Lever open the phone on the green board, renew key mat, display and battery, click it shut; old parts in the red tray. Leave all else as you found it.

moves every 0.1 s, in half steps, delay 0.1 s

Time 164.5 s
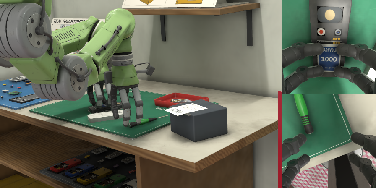C514 R486590569500600500536500407064t518460646i518540646m482540646r482460647e455545501 L462598630500600500538500407016t518516630i518485630m482485630r482515631e402538582

L498520500t500496498i500508496m500508496r500492496
L496524498t500495498i500509496m500509496r500491496
L496524498r500494498
L496524500t500497501i500503500m500503500r500497500
Lt500499503i500499502m500500502r500500502
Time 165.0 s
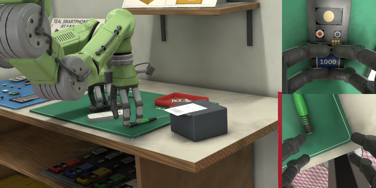C514 R486590569500600500536500407064t518460646i518540646m482540646r482460647e455545502 L463599630501600500537500407002t518512626i518494625m482493625r482507625e402539582

L494520502t500501503i500497503m500498503r500502503
L494514500t500502504i500496504m500497504r500503504
L494504500i500495504m500496504r500504504
L494496500i500494504m500495504r500505504
L494488500t500503503
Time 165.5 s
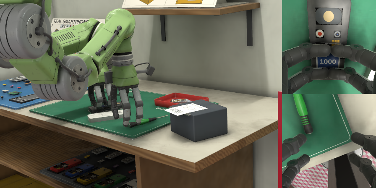C514 R486590569500600500536500407064t518460646i518540646m482540646r482460647e455545501 L463599630500600500537500407001t518510627i518493627m482492627r482507627e402539582

L496480498i500496502
L498474498m500498501r500502501
L498482498t500502501i500497501m500497501r500503501
hold
hold
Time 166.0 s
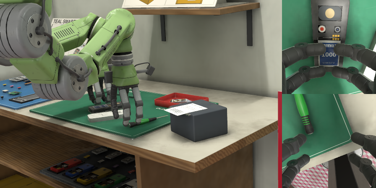C514 R486590569500600500536500407064t518460646i518540646m482540646r482460647e455545501 L462594630500600500538500407011t518514630i518487630m482487630r482513630e402537582

hold
R489498525500502500500 L472490497500488500500i500499500m500499500r500501500
R477498553500504500500 L442482493500476500500t500506500i500494500m500493500r500507500
R470498577500506500500 L416478490500464500500t500512501i500488500m500488500r500512500
R465500586500506500500e510498539 L402480489500458500500t500512500i500487500m500488500r500513500e440512459
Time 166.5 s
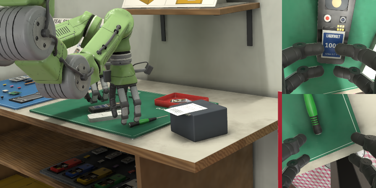C514 R484590575500600500534500406064t518460646i518540646m482540646r482460647e456545506 L457593629500600500545500411016t518516631i518485631m482484630r482515630e398537579

R463498592502506500500e506490534 L400482489500456500500i500491500e444520459
R465498592502506500500e504488534 L408484489500460502500t500503500m500496500r500504500e454516462
R469496589500506500500 L428486490498468502500t500501500
R472498579500506500500 L448490491498476502500
R477498561 L472494495500486502500
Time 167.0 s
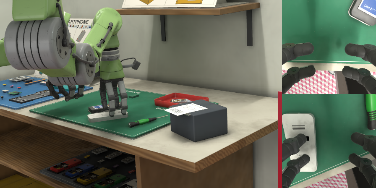C514 R475590598500600500529500404064t518460646i518540646m482540646r482460647e458541524 L434588627501600500573500431040t518528631i518472631m482473630r482528630e384540569

R484498541502504500500
R491498520
hold
hold
R500498498
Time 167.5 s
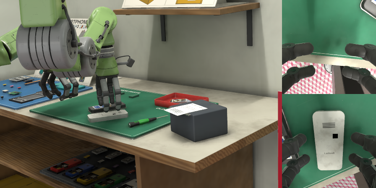C514 R471590608500600500526500404064t518460646i518540646m482540646r482460647e458540533 L430588626500600500577500436041t518528631i518472631m482472630r482528630e383539567

hold
hold
hold
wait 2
R500514496t500503500i500496500m500496500r500504500
R498528496t500511499i500484498m500484498r500516498
